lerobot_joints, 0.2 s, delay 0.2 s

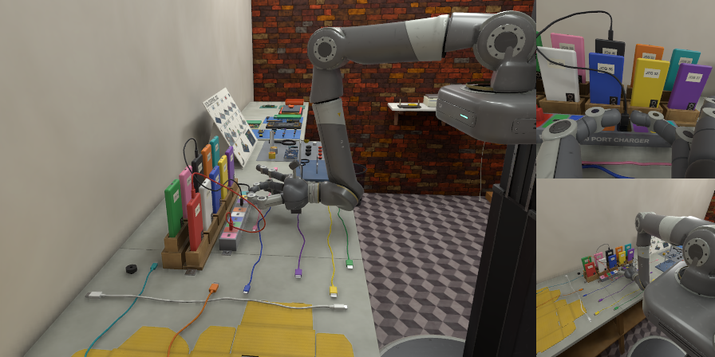R joints 25 87 0 107 29 -126 127, 633 -189 876, 98 -17 -5, -17 -98 6, 13, tips 0 -20 158, 30 124 158, 0 17 160, -30 125 156. Torso joints 913. Base. Camera 583 951 1338, 0 -94 -34, -100 1 -1
{"j1.pos": 25.4, "j2.pos": 86.9, "j3.pos": 0.2, "j4.pos": 107.1, "j5.pos": 28.6, "j6.pos": -125.7, "j7.pos": 127.1, "grip.pos": 9, "thumb_x.pos": 0.0, "thumb_y.pos": -19.5, "thumb_z.pos": 158.1, "index_x.pos": 30.3, "index_y.pos": 123.5, "index_z.pos": 158.1, "middle_x.pos": 0.0, "middle_y.pos": 17.0, "middle_z.pos": 159.8, "ring_x.pos": -30.3, "ring_y.pos": 125.1, "ring_z.pos": 156.3, "t1.pos": 912.5, "forward.pos": 0.0, "left.pos": 0.0, "turn_left.pos": 0.0}

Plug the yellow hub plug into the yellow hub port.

{"j1.pos": 25.8, "j2.pos": 80.9, "j3.pos": 11.4, "j4.pos": 123.3, "j5.pos": 44.3, "j6.pos": -125.3, "j7.pos": 120.4, "grip.pos": 9, "thumb_x.pos": 0.0, "thumb_y.pos": -19.2, "thumb_z.pos": 158.0, "index_x.pos": 30.3, "index_y.pos": 125.2, "index_z.pos": 156.4, "middle_x.pos": 0.0, "middle_y.pos": 17.2, "middle_z.pos": 159.8, "ring_x.pos": -30.3, "ring_y.pos": 124.7, "ring_z.pos": 156.8, "t1.pos": 910.0, "forward.pos": -0.1, "left.pos": 0.0, "turn_left.pos": 0.0}
